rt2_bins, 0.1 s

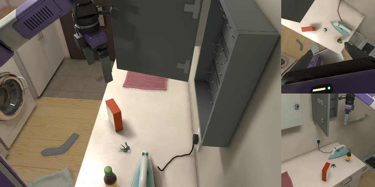R 268 637 1424, 2 5 -100, 98 -21 1, 110. Camera 749 310 1850, -49 53 -69, 75 67 -1

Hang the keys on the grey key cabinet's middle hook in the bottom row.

0 128 128 121 128 128 128 0
